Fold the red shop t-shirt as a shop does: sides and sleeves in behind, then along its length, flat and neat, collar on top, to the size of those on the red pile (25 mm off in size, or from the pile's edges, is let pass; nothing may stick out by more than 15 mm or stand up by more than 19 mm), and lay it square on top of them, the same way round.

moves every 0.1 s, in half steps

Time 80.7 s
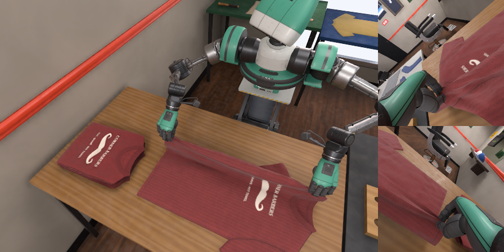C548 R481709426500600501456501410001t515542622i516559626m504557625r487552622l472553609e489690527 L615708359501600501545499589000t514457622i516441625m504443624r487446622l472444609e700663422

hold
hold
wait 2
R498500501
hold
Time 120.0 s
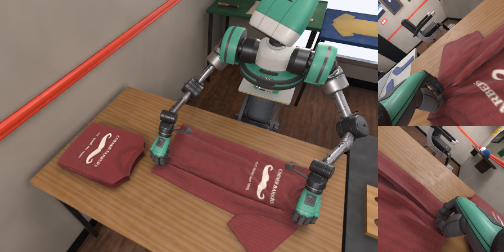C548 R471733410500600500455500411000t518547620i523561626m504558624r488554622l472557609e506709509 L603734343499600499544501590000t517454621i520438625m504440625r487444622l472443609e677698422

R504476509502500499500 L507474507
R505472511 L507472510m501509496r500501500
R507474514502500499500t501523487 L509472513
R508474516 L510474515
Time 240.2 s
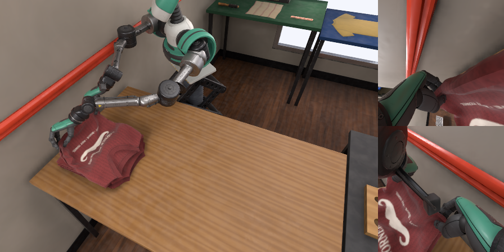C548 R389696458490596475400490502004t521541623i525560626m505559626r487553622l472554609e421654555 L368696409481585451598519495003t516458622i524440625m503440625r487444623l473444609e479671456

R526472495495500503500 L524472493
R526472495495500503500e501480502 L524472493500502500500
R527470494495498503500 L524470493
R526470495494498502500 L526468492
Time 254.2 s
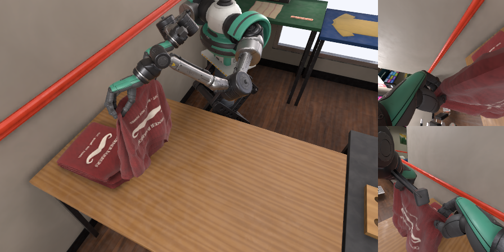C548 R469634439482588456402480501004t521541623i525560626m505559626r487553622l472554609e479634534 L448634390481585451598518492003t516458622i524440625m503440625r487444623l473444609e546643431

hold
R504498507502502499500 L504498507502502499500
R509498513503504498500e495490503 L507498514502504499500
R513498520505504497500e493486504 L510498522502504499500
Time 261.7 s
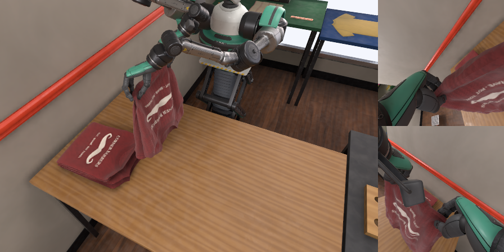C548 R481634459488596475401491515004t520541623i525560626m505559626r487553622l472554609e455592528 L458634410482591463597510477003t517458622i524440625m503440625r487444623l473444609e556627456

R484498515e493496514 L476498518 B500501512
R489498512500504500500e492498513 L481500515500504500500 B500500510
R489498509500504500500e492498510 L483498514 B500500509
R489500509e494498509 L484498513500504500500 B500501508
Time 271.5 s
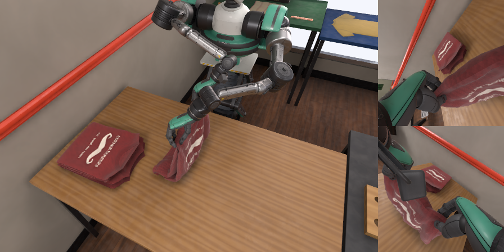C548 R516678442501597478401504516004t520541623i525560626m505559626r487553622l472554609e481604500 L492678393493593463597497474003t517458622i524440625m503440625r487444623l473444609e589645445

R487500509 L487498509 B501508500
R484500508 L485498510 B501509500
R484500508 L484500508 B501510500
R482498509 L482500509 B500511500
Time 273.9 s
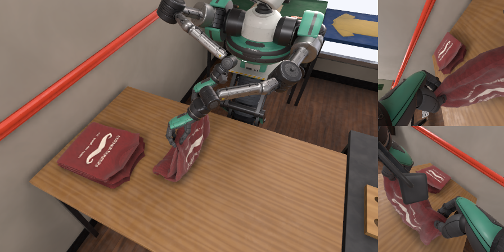C548 R515678442500598478401504517004t520541623i525560626m505559626r487553622l472554609e487599503 L492678394493592462597497474003t517458622i524440625m503440625r487444623l473444609e593640439

R475500517 L477498515 B501514500
R477500513 L477498513 B501513500
R476500511 L477500513 B500512500
R479498512 L480498513 B500511500
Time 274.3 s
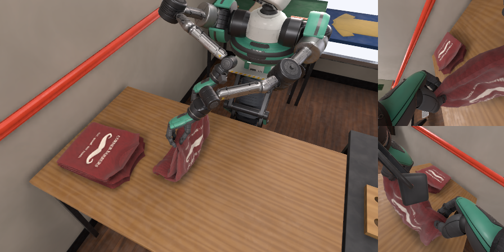C548 R515678442500598478402504517004t520541623i525560626m505559626r487553622l472554609e488600505 L492678393493592462597497474003t517458622i524440625m503440625r487444623l473444609e593639440

R483498511 L482498512 B500511500
R486498512 L483498511 B501510499
R487498509 L488500508 B501508499
R487500506 L489500505 B500507500
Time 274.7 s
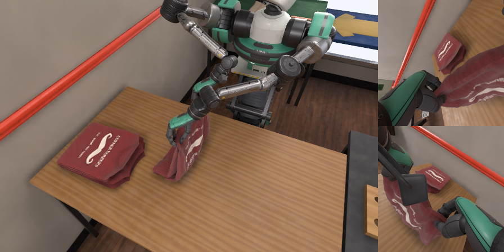C548 R515678442500598478402504517004t520541623i525560626m505559626r487553622l472554609e489600506 L493678394493592462597497474003t517458622i524440625m503440625r487444623l473444609e592637442

R487500506 L487500506 B500506501
R492500506 L490498507 B500505500
R496498505 L496498505
B500502500
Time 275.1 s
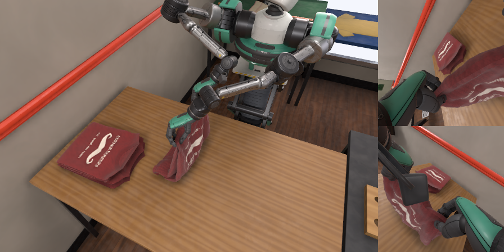C548 R516678442500598478402504517004t520541623i525560626m505559626r487553622l472554609e490600507 L492678394492592462597497474003t517458622i524440625m503440625r487444623l473444609e591635444

R498498501 L498500501
hold
hold
hold
R503500501 L503500501
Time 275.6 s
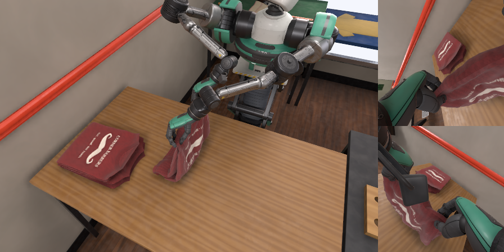C548 R515678442500598478402504517004t520541623i525560626m505559626r487553622l472554609e490600507 L492678393493592462597497474003t517458622i524440625m503440625r487444623l473444609e591635444

R508506497499500496500 L508506497499500496500
R514514493497500492500 L514514493498498494500
R519518492498500489500 L519518492499498491500
R521522491498498489500 L524522489498498489500
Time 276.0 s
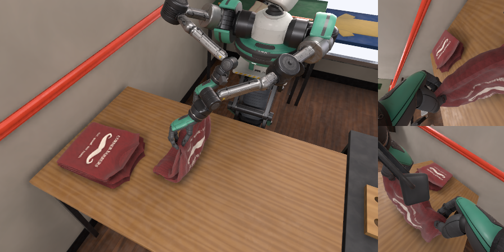C548 R518681441504597477402509517004t520540623i525560626m505559626r487553622l472554609e490602506 L495681392497592461597493475003t517458622i524440625m503440625r487444623l473444609e592636443

R524524489497498488500 L524522489497498488500e504496495
R526526488497498488500 L526526488496496486500e507494496
R528528488497500485500 L527526487496496486500t503471485e507498496
R530530487497500485500t500533483 L528530488498498487500e507506496
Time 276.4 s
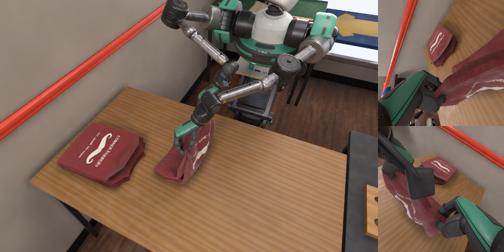C548 R524686438514596475403518516004t520540623i525560626m505559626r487553622l472554609e490605503 L500686390506591459596484478003t517458622i524440625m503440625r487444623l473444609e593636442

R530532487497498488500 L532532486499498488500e511510491
R531534485497498488500m500489495l501499500 L533534485498496489500
R532534483498500489500i494478491r500499499 L533534485498498489500
R533538485499500491500 L533538485499498491500
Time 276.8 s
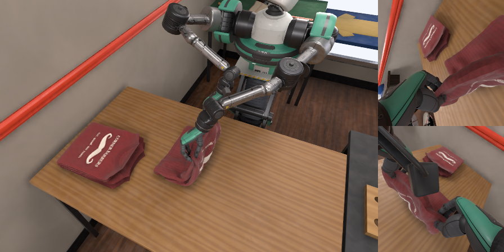C548 R530693435522594474405526515004t519541624i522560626m504559626r487552622l473554609e491610499 L507693387514590458595476480003t517457622i524440625m503440625r487444623l473444609e595638440

R534538487497500492500i498476490r500499500 L533538485498498494500m501512495
R534538487e521518467 L533536485
R535538484m501489495e528516462 L535538484499500498500
R535538484t501533482 L535538484t503471484
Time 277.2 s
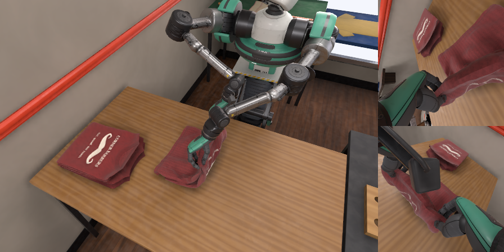C548 R538701432525593473406529515003t520541624i523560627m504558626r487552622l473553609e495613492 L514701383517589457594473481003t517458622i524440625m503440625r487445623l473444609e602642435

R534540487r500499499 L535542484
R532536486 L531536485
R529538486 L529536486
R530538487 L530538487
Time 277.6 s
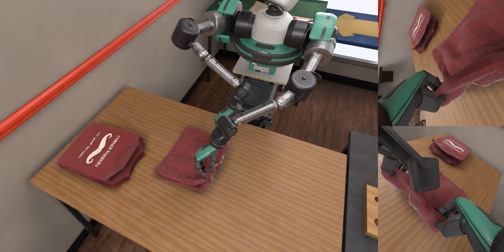C548 R544710428525593473406529515003t520541624i523560627m505558626r487552621l473553609e501619485 L521710380517589457594472481002t517458622i524440625m503440625r487445623l473444609e608647431

R530536487 L530536487
R530534487 L527536487
R526532488499498498500 L524532486
R524532489e513542487 L524532489
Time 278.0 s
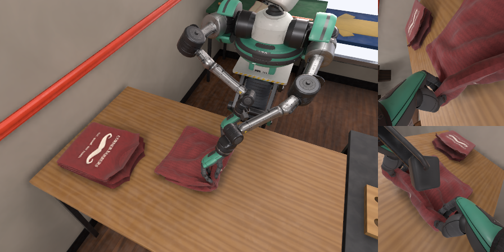C548 R550717426525593473406530514003t520541624i523560627m505558626r487552621l473553609e506625480 L527718377517589457594472481002t517458622i524440625m503440625r487445623l473444609e612651430

R521530491e507552493 L522528490
R521528491500500500500e508554494 L521528491
R518522491e509540496 L516522492
R516522495e509534496 L516522495
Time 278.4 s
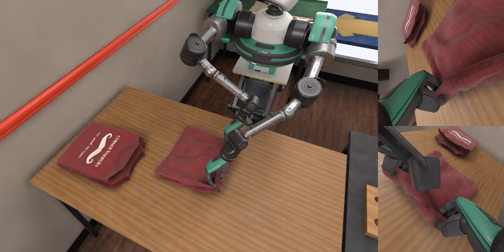C548 R554724423525593473406530514004t520541624i523560627m505558626r487552621l473553609e508635479 L531724375517589457594472481003t517458622i524440625m503440625r487445623l473444609e615654430

L509510496
hold
L500500500
hold
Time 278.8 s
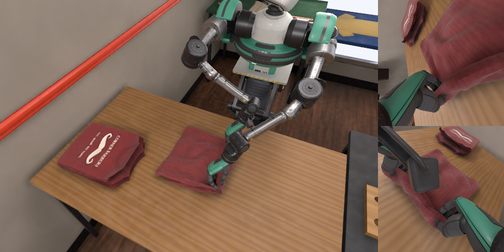C548 R555725423525593473406530514004t520541624i523560627m505558626r487552621l473553609e509637479 L533725374517589457594472481003t517458622i524440625m503440625r487445623l473444609e615654430

R500500500
hold
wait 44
R506506498 L506506498
R513514494e509524496 L511512495
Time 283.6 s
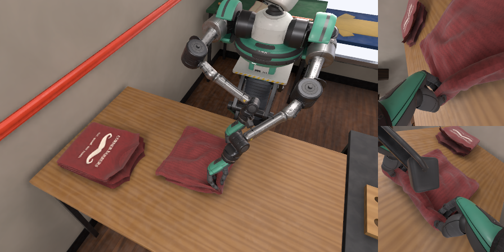C548 R556725423525593473406530514004t520541624i523560627m505558626r487552621l473553609e509638478 L533725374517589457594472481003t517458622i524440625m503440625r487445623l473444609e615655430

R519520492e512540499 L516518492
R518522491e513546501 L518520491
R516518492e514538500 L516518492
R516516495500502500500i496477490e513532498 L514518493i496519492
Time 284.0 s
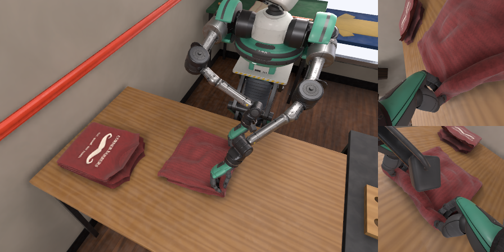C548 R559730421525593473406530514004t520541624i523560627m505558626r487552621l473553609e512646478 L536729373517589457594472481003t517458622i524440625m503440625r487445623l473444609e617656430

R511508495t498525488i497481492m500491496r500501500l499501500e509522499 L509510496503500501500t502479490i496515494m501509496l500499500
R506504498t496508497i496491497m499496499r500505500l499505500e502518503 L508504497t500496498i498506498m501503499r500497499l500495500
R502498499t494494501i497500499m499502500r501508500l499509500e499514506 L503498498500500500500t499508502i501500500m501499500r500494499l500493500
R502498499i498498499m500500499r500506500l500506500e499514506 L503498498t499509502i501499500
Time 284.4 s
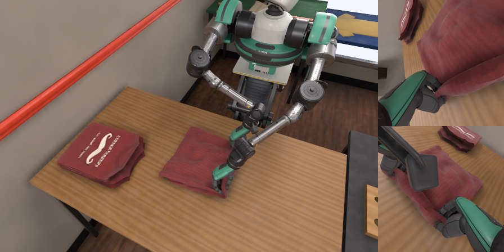C548 R561730420525593473406530515007t519538624i522560626m504559626r487556621l472558609e513650479 L538730372517589458594473481006t516461623i521440625m504440625r487442622l473440609e618657429

R502498499t495490500i499504499m500506499r500508500l501508500e501514504 L502496499t499512501i500495500m500495500r500493500l500493500
R503496498t497496499i499501499m500502499r500502500l501502500e501514504 L502496499t500507501i500498500m500498500r501498500l500498500
R504496499t498492499i499506499m500507500r500507500l500506500e501514504 L502494499t500508500i500492500m500494500r501494500l500494500
R502496499t500498500i500503500r500503500l500503500e499514506 L503496501t500501500i500497500m500498500r500497500l500497500
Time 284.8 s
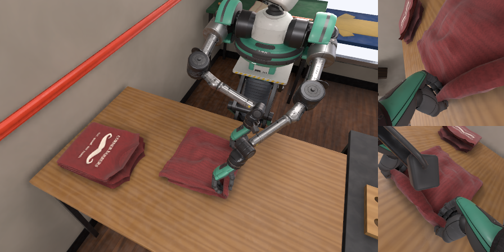C548 R561730420525593473406530515019t514529624i521562625m504563625r487562621l472565609e513653480 L538730372517589458594473481022t515472625i521436625m504436625r488436622l473434609e618657429

R502496499t501494500i500508500m500510500r500508500l500508500e499514506 L502494499t500505500i500493500m500493500r500492500l500492500
R502496499t501498500i501504500r500504500l500504500e501514504 L502496499t500501500i500499500m500498500r500498500l500498500
R503496501t501493500i500508500m500512500r500509500l500508500e501512504 L502496499t500506500i500494500m500493500r500493500l500494500
R503496501t500497500i500503500m500507500r500504500l500504500e501512504 L504496499t500501500i500499500m500499500r500499500l500499500
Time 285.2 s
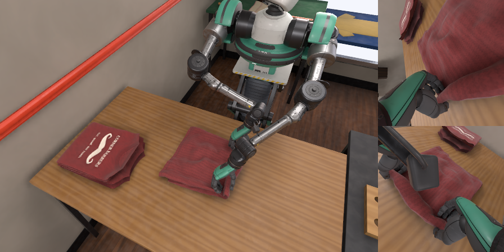C548 R562729420525593473406530515033t515524624i521570625m504574625r487570621l472572609e513655481 L538729371517589458594473481031t515476625i521430625m504430625r488430622l473428609e619657429

R502496499t500493500i500507500m501510500r500508500l500508500e501508502 L504494499t500506500i500494500m500494500r500494500l500494500
R502494499t500496500i500503500m501506500r500504500l500504500 L503494498t500502500i500498500m500499500r500499500l500498500
R503482498t500492500i500508500m501510500r500508500l500507500 L503482498t500507500i500493500m500494500r500494500l500493500
R505470497t500493500i500507500m500508500r500506500l500506500 L503470498t500508500i500492500m500492500r500492500l500493500
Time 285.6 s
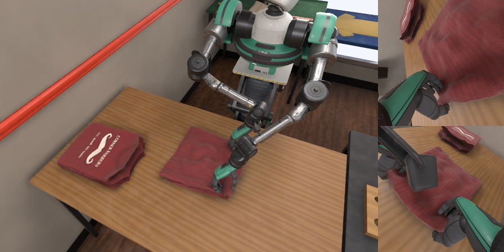C548 R562727419525593473406530515048t515517624i521577625m505583624r487578621l472580609e513656481 L539727371517589458594473481041t515481625i521425625m504426626r488425622l472423609e621656428

R505460497m499503500 L505460497l500494500
R504454499m499496500 L504456499l500496500
R503454501501500502500m500494501 L503454501
R498456501503500505500 L500454500502502503500
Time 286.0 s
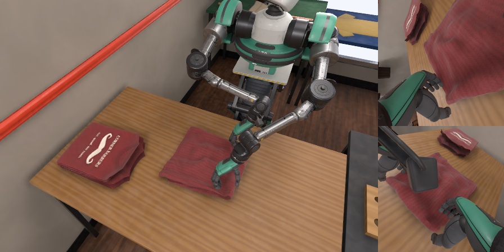C548 R563718419525593473406529515056t515512624i521582625m504584625r487582621l472584609e512653480 L540719371517589458594473481054t515487625i521419625m504418626r488418622l472415609e624652425

R494456502506500513500 L492456503505504511500
R491458504510502519500e518470481 L489460505509504518500
R487464506515502526500e526470478 L486464507514508524500
R484470508517502529500e532474479 L484470508514508529500
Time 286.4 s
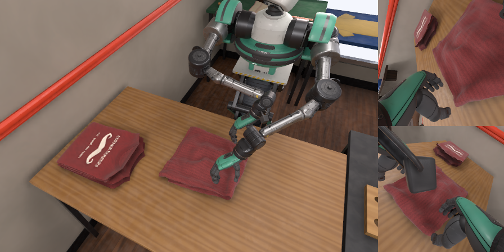C548 R560710420512597480403516517055t515512624i521582625m504582625r487582621l472584609e515647477 L537710372505593463596485476054t515488625i521419625m504418626r488418622l472415609e629652424

R482476509516502528500 L482476509514508529500
R484482508514502524500 L484482508512506526500
R490492507508502516500 L490492507507504514500
R497496502
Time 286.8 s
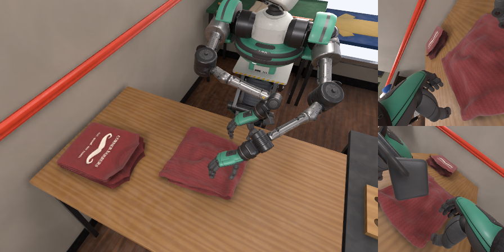C548 R557706422495599489402497519055t515512624i521582625m504582625r487582621l472584609e520644474 L534706374487595470596504471054t515488625i521419625m504418626r488418622l472415609e631654424

hold
L500500500500500500500
hold
R498498501500498500500 L500498500
R484492505500490500500 L497496502
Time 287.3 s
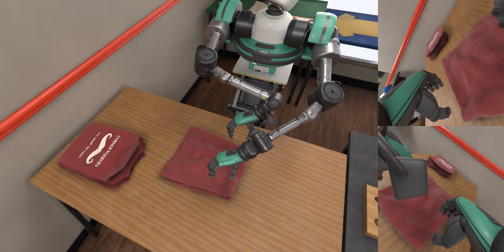C548 R557706422495599489402497519055t515512624i521582625m504582625r487582621l472584609e520644474 L534706374487595471596504471054t515488625i521419625m504418626r488418622l472415609e631655424

R469486511499484503500 L493492504500502500500
R457482514499478503500 L492488506
R449478514499474503500e444468525 L490486507498502501500
R445474515501472504500e442448529 L489484505497502499500
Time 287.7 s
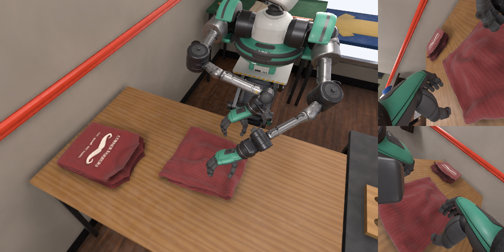C548 R548703425495599488400495504055t515512624i521582625m504582625r487582621l472584609e511640478 L532704375486595470595504469054t515488625i521419625m504418626r488418622l472415609e630654424

R441474515499470506500e441440534 L489484505497504499500
R435472514499468506500e438448544 L487482506
R431474515500466507500e435460555 L488482508498502501500
R428472514500466507500e437464564 L486480507497504499500
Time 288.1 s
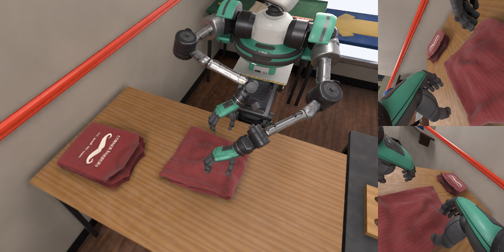C548 R535697428494599486402491481055t515512624i521582625m504582625r487582621l472584609e498629487 L529701376486594469595504468054t515488625i521419625m504418626r488418622l472415609e629653424

R427472513498464508500e442466567 L486478507497504499500
R425478514499464510500e443470576 L485482510498504501500e492490498
R424478512499464510500e442486586 L486482507498504501500
R423474507497464509500 L484476505
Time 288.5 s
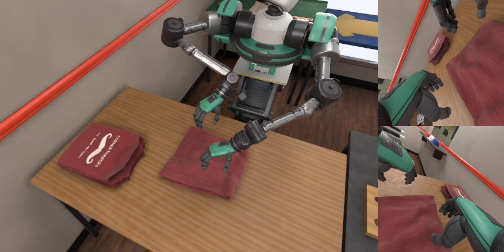C548 R519692430492598483411485456055t515512624i521582625m504582625r487582621l472584609e485623503 L526696377484593468593504465054t515488625i521419625m504418626r488418622l472415609e627650424

R423482507498466511500 L487482509497502499500
R422480499498466511500 L484478508497504499500
R422482494498466511500 L487480509497504499500
R424484490498468511500 L486482507498504501500
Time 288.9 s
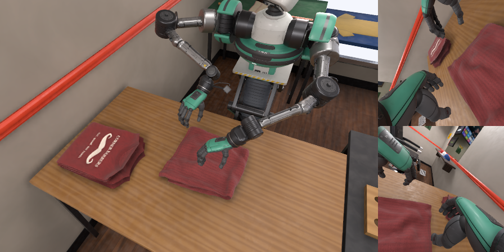C548 R503688430490597479427478436055t515512624i521582625m504582625r487582621l472584609e477623521 L523693379484593467593502462054t515488625i521419625m504418626r488418622l472415609e624648424

R427484488496470512500e485496568 L487480506498504501500
R430488484496472512500 L487482506
R432488485495472511500 L488482508497502499500
R437492484497476509500 L490486507497502499500
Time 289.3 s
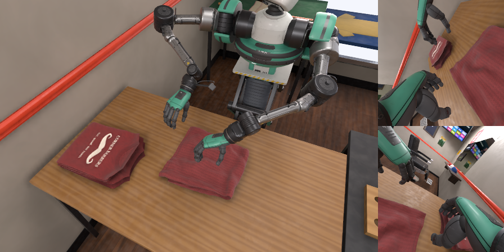C548 R489685426487596474444471422055t515512624i521582625m504582625r487582621l472584609e475623533 L520689380483593466592502460054t515488625i521419625m504418626r488418622l472415609e622646424

R444492484497478509500 L491486504
R451494484497480509500 L491488504500502500500
R460494486497484507500 L493490504498502501500
R476496492498492504500 L495494503498502501500
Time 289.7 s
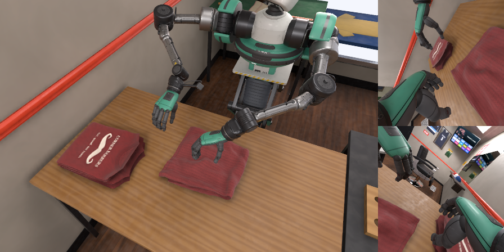C548 R478684423485594470458467416055t515512624i521582625m504582625r487582621l472584609e475624537 L518687381483592465591502459054t515488625i521419625m504418626r488418622l472415609e621645424

hold
hold
hold
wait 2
L502500499
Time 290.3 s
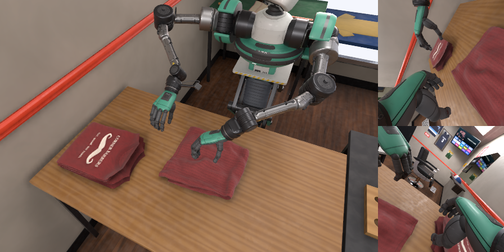C548 R477684423485594469459466416055t515512624i521582625m504582625r487582621l472584609e475624538 L518686381482592465591502459054t515488625i521419625m504418626r488418622l472415609e620645425

hold
hold
hold
Rt505502501i500503500m500501500
Rt529516499i501516499m499511501r500505501
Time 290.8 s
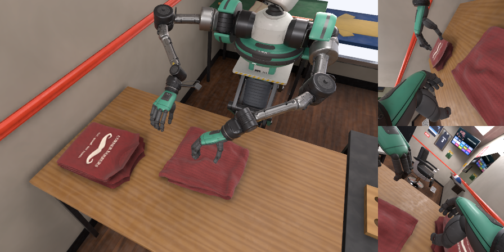C548 R477684422485594469459466416056t518513625i521584625m504583626r487582621l472584609e475624538 L518686381482592465591502459054t515488625i521419625m504418626r488418622l472415609e620645425

Rt550540487i503536491m499534500r499517501l498506498
Rt548560469i504546481m500554488r497537494l494518493
Rt519568456i504541476m501554477r496551480l490531482
Rt490555463m501535478r496541478l491529480
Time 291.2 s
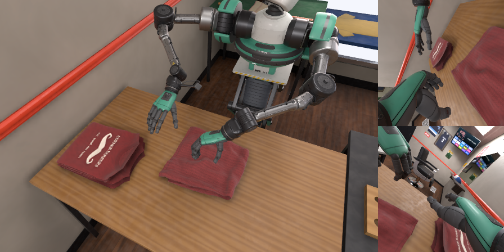C548 R477684422485594469459466416043t572583588i525637604m504644611r484631610l464610597e475624538 L518686381482592465591502459054t515488625i521419625m504418626r488418622l472415609e620645425

Rt484531477i502511490m500514488
Rt492510492i501504495m500505495r499508492l498508492
Rt494503500
Ri500502497 B500496500
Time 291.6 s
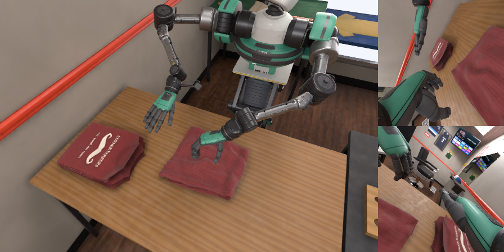C548 R477684422485594469459466416030t558603575i526642600m504653602r482645598l461622586e475624538 L518686381482592465591502459054t515488625i521419625m504418626r488418622l472415609e620645425

Ri500502497 B500486500
Rt498501499 B501473500
R491502504 B501463500
B501460500
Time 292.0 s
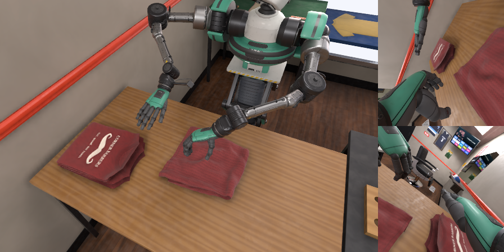C548 R466684427484594470459466416029t555604574i526641600m504654602r482645598l461623586e466624542 L508686386482592465591502459054t515488625i521419625m504418626r488418622l472415609e612645428

B501465501
B501476501
hold
hold
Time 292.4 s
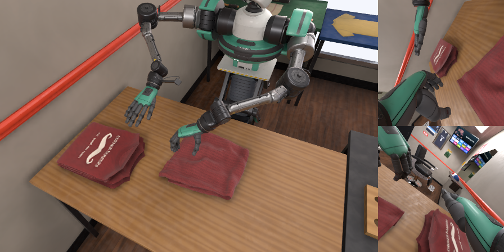C548 R457684431485594469459466416029t555604574i526641600m504654602r482645598l461623586e456624546 L499687390483592465591501459054t515488625i521419625m504418626r488418622l472415609e602645433

hold
hold
hold
hold
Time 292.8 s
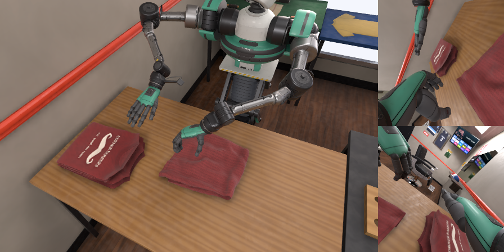C548 R459684430485594469459466416029t555604574i526641600m504654602r482645598l461623586e457624545 L500686389482592465591502459054t515488625i521419625m504418626r488418622l472415609e603645433

hold
hold
hold
hold
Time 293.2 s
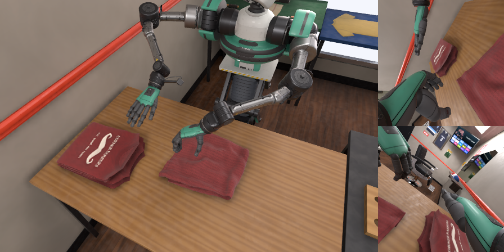C548 R459684430485594469459466415029t555604574i526641600m504654602r482645598l461623586e456624546 L500686389482592465591502459054t515488625i521419625m504418626r488418622l472415609e603645433

hold
R498508501e498522504 L498506501e497516502
R500522500e496558508 L498522501e495544503
R500540500502500499500e494586509 L500540500e494570502
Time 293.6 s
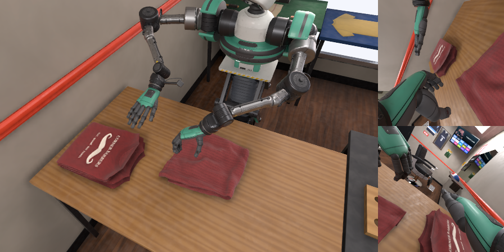C548 R459687431485594470459466415029t555604574i526641600m504654602r482645598l461623586e456629546 L500690389482592465591502459054t515488625i521419625m504418626r488418622l472415609e602649433

R500552500e496594508 L501552497502500499500e494584502
R499560498e497594507 L499558498e494586502
R499552498e496582505 L498552501e496576498
R500544500e498572504 L500544500e499568496
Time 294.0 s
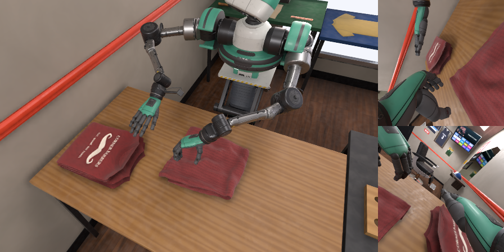C548 R459699430485594470459467415029t555604574i526641600m504654602r482645598l461623586e455648547 L500701389483592466591502459054t515488625i521419625m504418626r488418622l472415609e601666434

R503538501e498568504 L502538499e501564494
R501540502e498566504 L503538501e500564493
R500538500e498566504 L500538500e498566494
R500534500e498568504 L500534500e498566494
